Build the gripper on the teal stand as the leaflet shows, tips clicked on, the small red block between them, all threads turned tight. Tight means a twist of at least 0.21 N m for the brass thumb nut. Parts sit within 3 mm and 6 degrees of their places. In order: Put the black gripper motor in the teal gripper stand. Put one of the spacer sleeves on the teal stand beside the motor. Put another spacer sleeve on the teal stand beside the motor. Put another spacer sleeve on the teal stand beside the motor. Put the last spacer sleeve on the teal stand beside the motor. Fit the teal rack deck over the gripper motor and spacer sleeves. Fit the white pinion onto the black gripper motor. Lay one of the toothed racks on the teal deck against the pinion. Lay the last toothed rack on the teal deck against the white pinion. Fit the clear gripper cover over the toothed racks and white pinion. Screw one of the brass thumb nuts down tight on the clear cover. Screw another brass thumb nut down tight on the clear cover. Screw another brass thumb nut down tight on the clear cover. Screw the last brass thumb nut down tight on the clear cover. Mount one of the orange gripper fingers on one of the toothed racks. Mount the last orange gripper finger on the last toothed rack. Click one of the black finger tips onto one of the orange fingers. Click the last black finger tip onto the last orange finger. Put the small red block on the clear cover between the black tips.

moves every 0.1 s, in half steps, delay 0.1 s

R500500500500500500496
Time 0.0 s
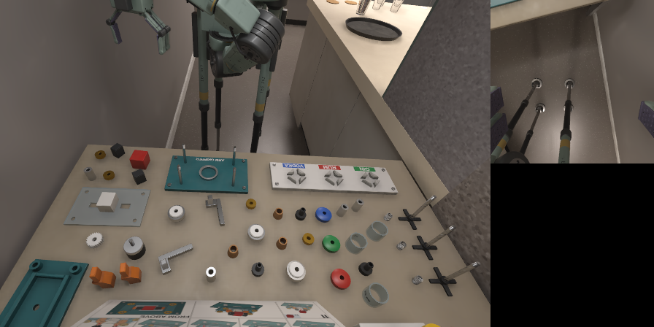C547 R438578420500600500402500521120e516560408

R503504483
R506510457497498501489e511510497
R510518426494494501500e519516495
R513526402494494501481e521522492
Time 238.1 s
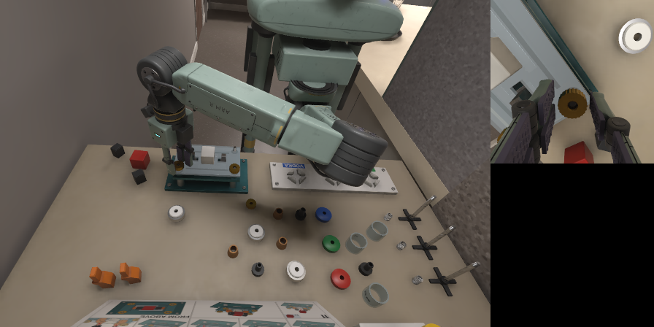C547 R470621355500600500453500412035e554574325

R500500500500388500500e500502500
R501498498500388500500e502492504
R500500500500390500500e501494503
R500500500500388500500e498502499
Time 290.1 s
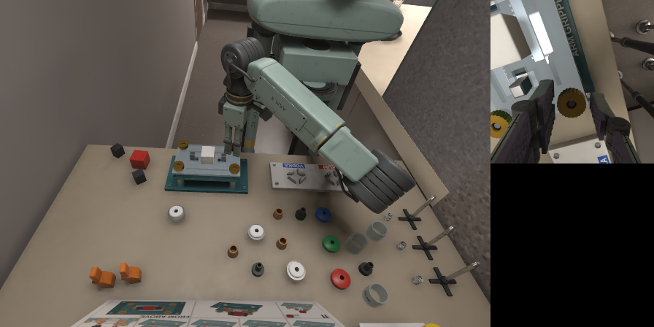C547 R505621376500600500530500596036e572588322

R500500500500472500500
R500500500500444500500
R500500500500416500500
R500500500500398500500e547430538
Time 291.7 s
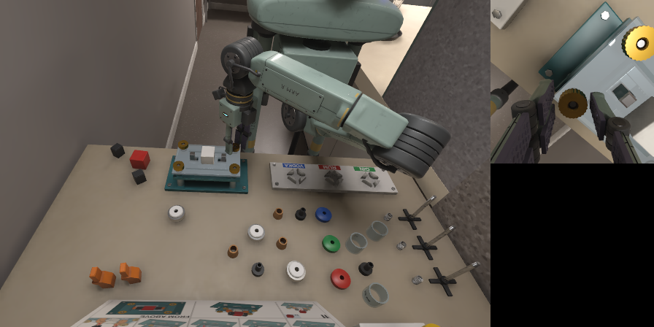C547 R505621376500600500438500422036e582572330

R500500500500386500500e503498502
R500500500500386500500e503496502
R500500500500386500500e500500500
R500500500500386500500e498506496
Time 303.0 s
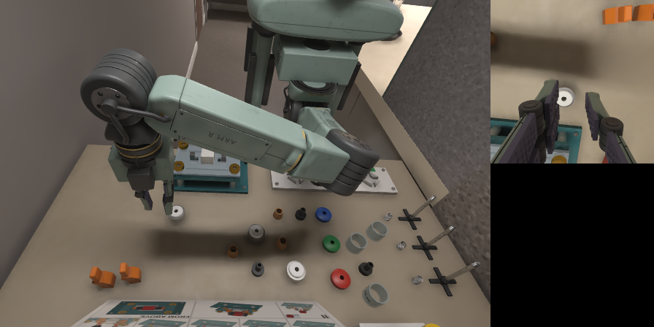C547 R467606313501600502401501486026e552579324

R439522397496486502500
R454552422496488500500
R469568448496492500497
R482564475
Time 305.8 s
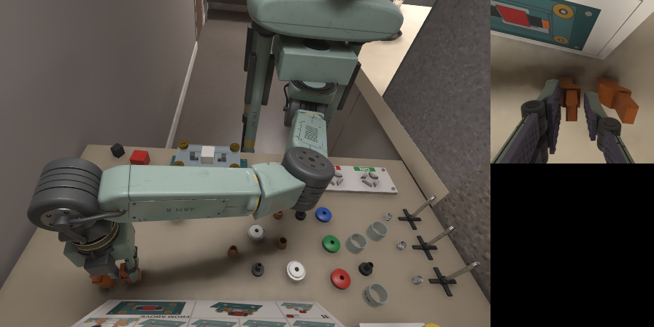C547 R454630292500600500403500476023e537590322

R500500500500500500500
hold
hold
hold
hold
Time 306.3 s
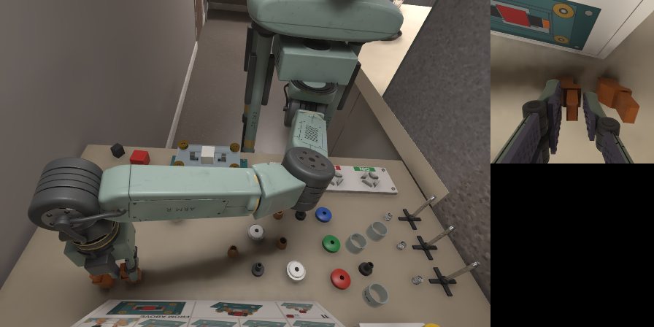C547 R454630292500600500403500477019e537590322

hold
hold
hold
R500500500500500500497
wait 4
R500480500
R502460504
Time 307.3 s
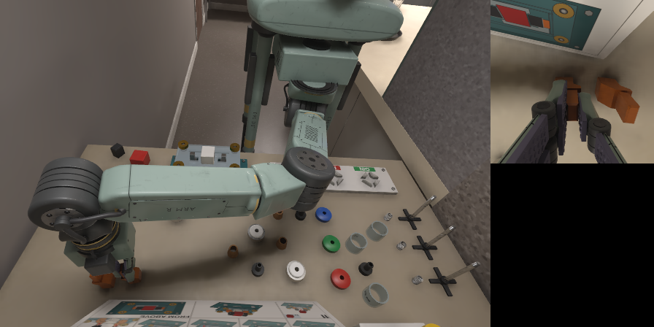C547 R454630292500600500403500477010e537590322

R512434519500502500500
R525420539
R540426565500504500500
R554442587500508500500
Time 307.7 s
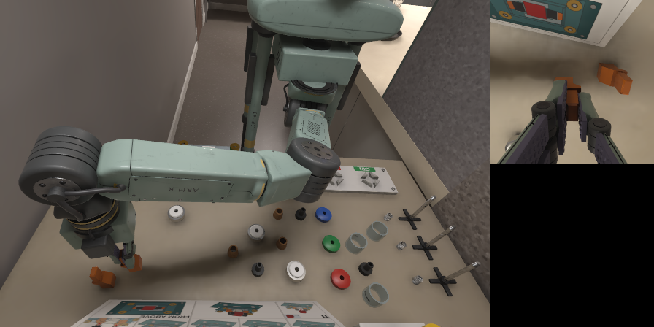C547 R457618296500600500403500478010e538584324

R561452599501508498500
R561458599501508498500
R561460599501508498500
R564458603503508499500
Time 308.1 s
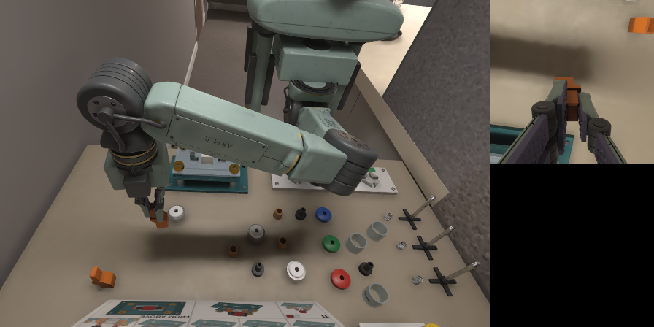C547 R468607316500600499401499483010e553578324

R563458600503508499500
R563458600503508499500
R563458600504508498500
R561460599504508498500
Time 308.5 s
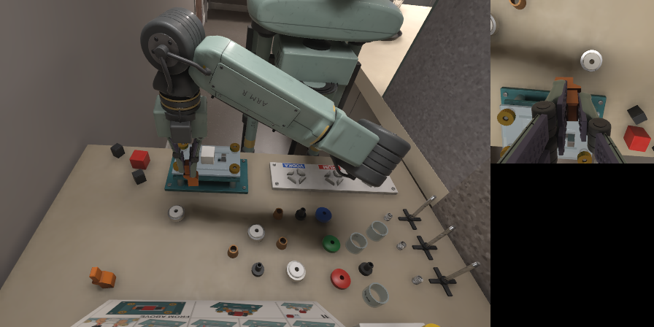C547 R482598337499600499401499489010e564573326

R560460601503508499500
R560468598501506498500
R552500584502506497500
R538536564504506498500
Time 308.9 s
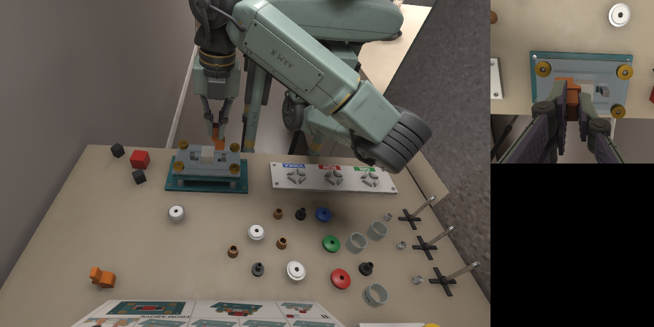C547 R495590358499600499400499494010e571568330

R523550535
R508546514
R501528503
hold
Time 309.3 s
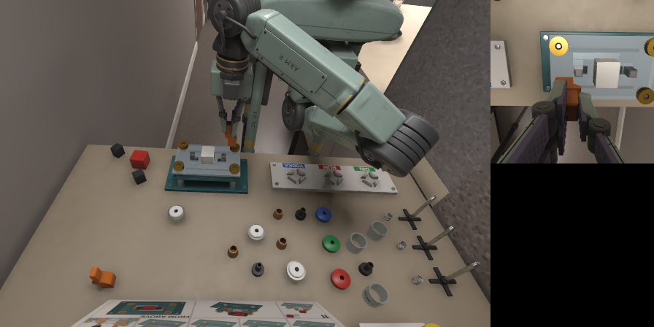C547 R500598367500600500400500497010e575571329

hold
hold
R486500496
R473504490
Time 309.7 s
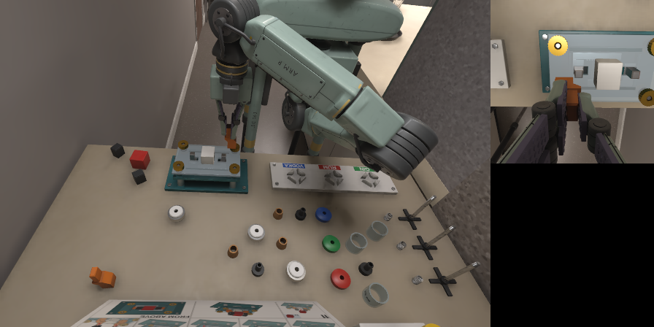C547 R500599367500600500400500497010e575571329

R475522491
R486538496
R494536499
R497524501
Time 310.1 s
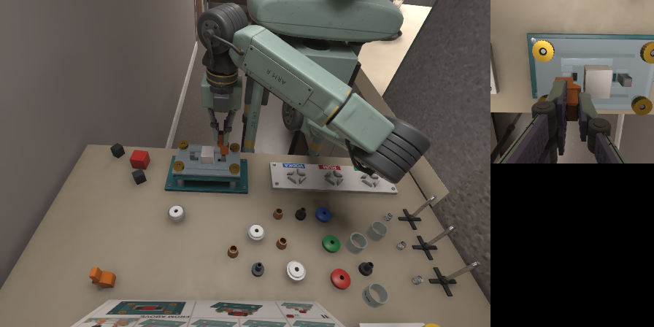C547 R496605365500600500400500497010e572573327

R500520500
R500524500
R500524500
R500518500
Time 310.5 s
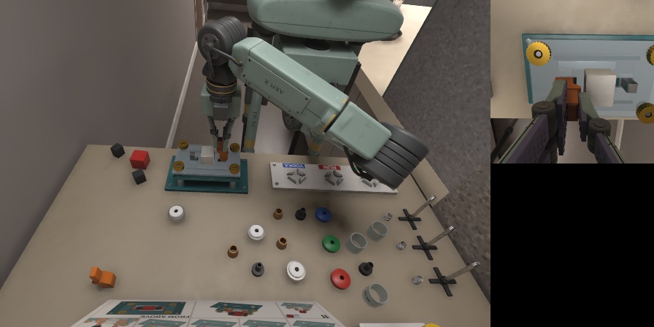C547 R495610366500600500400500497010e572575326

R500510500
hold
hold
R500500500500500500509
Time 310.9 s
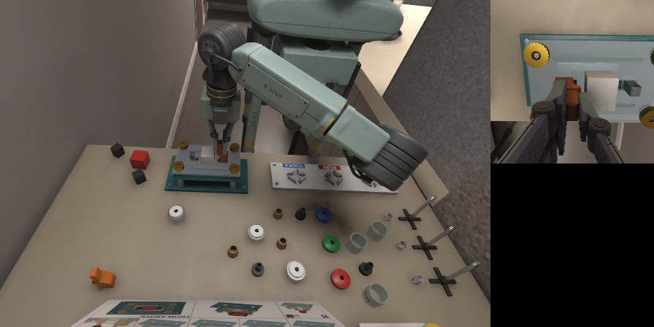C547 R495612366500600500400500497010e572576326

hold
hold
hold
R500490500
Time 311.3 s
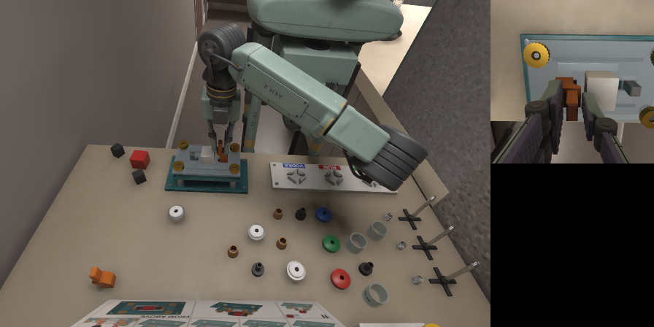C547 R495612366500600500400500497019e572576326

R500470500
R494444491
R485420479
R466428453
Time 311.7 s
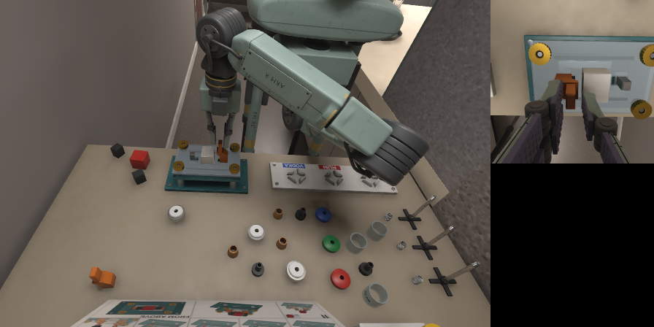C547 R495603364500600500400500497019e572574327

R443464420500498500500
R430500400500496500503
R425514393
R424518394497498501500
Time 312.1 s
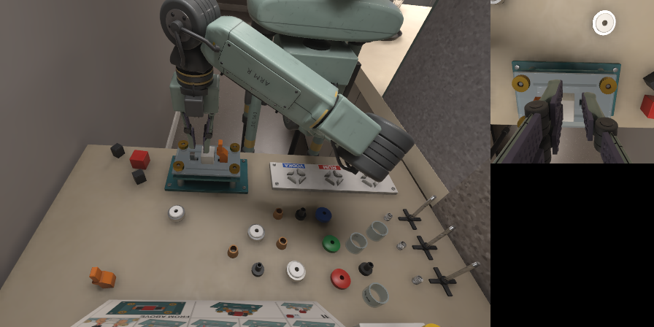C547 R483596347500600501400500495021e564572327

R423520392497496501500
R424520394
R425520393496496502500
R423520392496496502500
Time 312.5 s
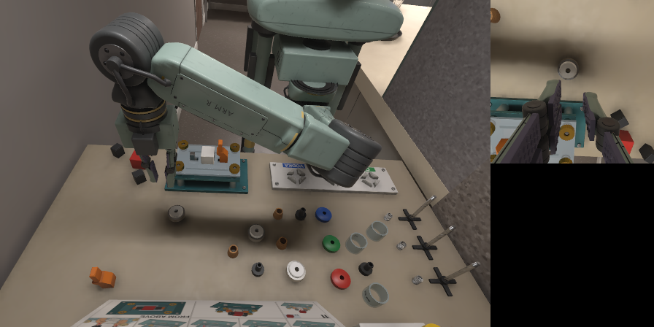C547 R467600325501600502400501493022e551575325

R424520394
R426522398497498501503
R429524402496496502503
R437532412
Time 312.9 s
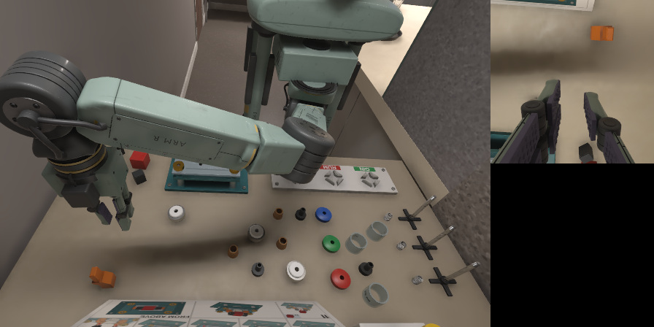C547 R451604303501600502400501491025e533577328

R451556427494498501500
R467572451
R481568474
R494548491
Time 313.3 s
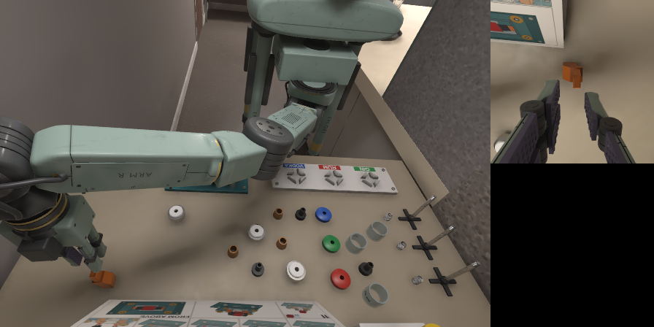C547 R442616290500600501401500490025e517582332

R499524497
hold
hold
hold
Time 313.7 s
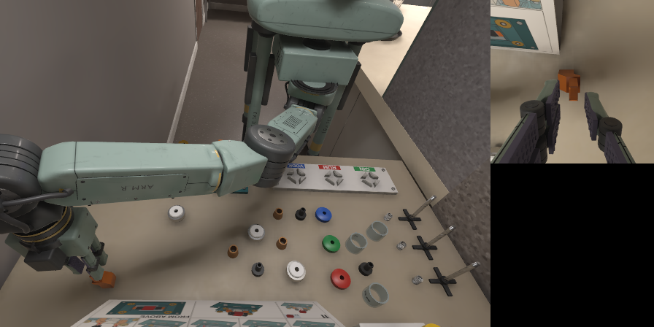C547 R442620290500600500401500490025e518585330

R500510500
R499522502
R498534499
R498540499
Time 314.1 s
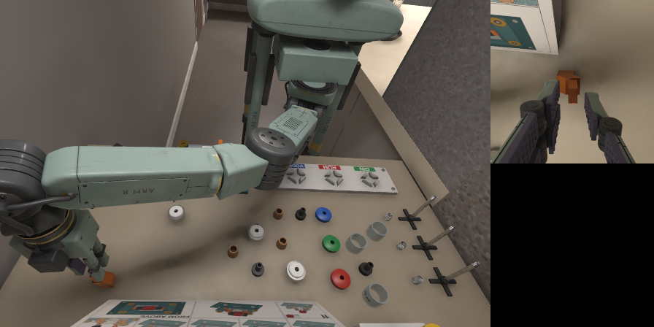C547 R442623290500600500401500490025e519586330

R500536500
R500528500
R500514500
hold
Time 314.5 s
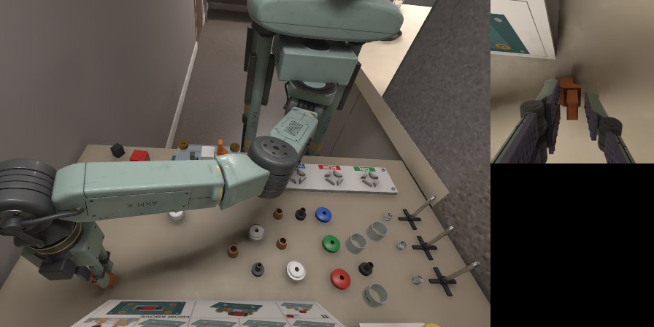C547 R441630290500600500401500490025e521590328

hold
R500500500500500500483
hold
hold
hold
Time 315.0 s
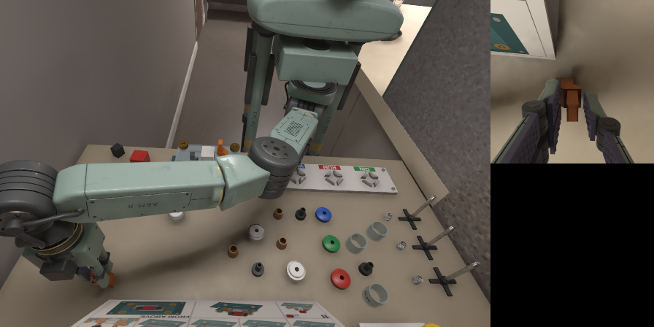C547 R442630290500600500401500490020e521590328

hold
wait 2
R500500500500500500497
hold
hold
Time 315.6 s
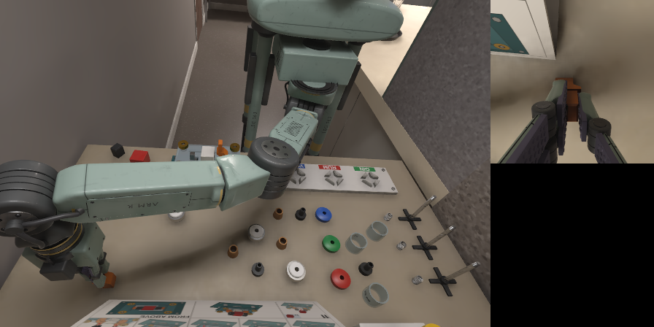C547 R442630290500600500401500490010e521590328

hold
hold
R500480500
R501458506500494500500
R508432521500476500500
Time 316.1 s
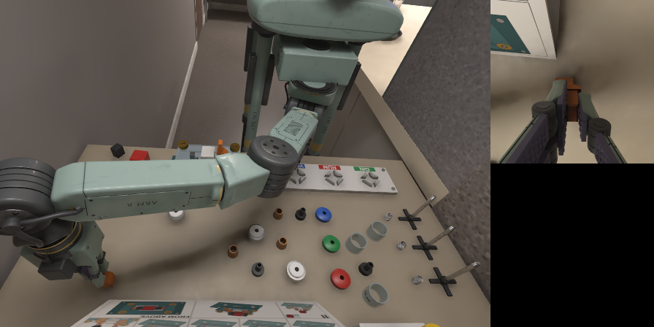C547 R442628290500600500401500489010e521589328

R516424538500456500500
R524432552500438500500
R529452560502426501500
R531468564503422499500
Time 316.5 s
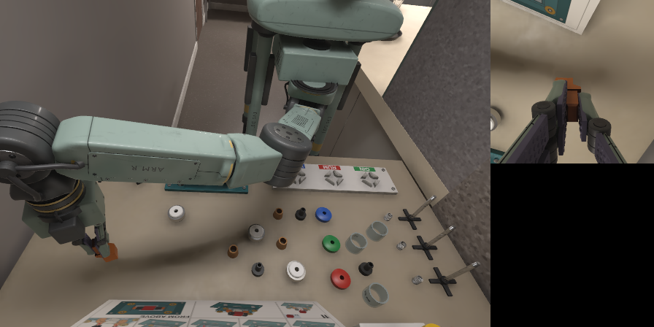C547 R445613299500600499411499455010e525582329

R530472566501420498500
R531472568501420498500
R530472566502422501500
R530472566503420499500
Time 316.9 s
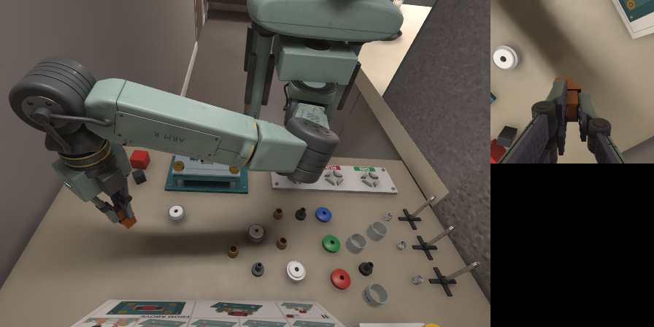C547 R452607313500600499450499413010e535576327

R530472566503420499500
R529472567503422499500
R530472566503422499500
R529472567501420498500e528472512
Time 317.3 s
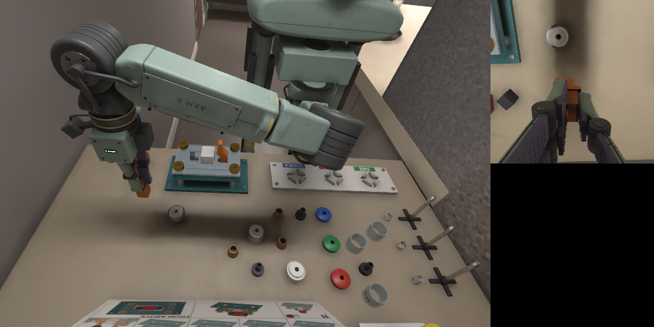C547 R458601327500600500506500400010e543569329

R529472567501420498500e522486506
R528474564502422501500e518494502
R530472566502420501500e519486507
R530472566503420499500e516484508
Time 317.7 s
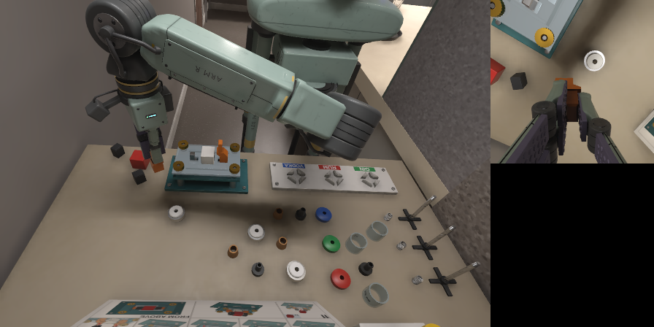C547 R464596341500600499560500420010e549565331

R529472567503422499500e510488506
R530476566503422499500e506496501
R530484566501422498500e506496501
R527510559501428498500e508506495
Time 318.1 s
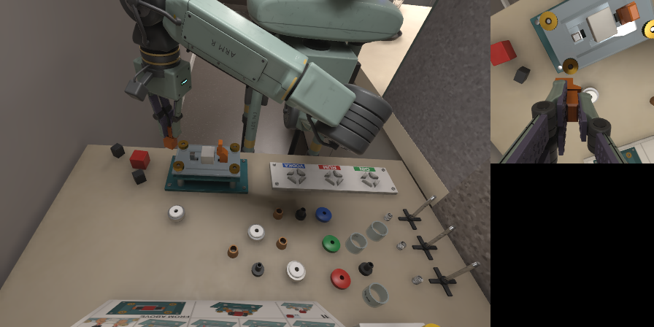C547 R471590355500600500594500466010e552562332

R522538551501438498500e511516490
R514550530503462499500e510520487
R504544512503484499500e506518490
R501528503
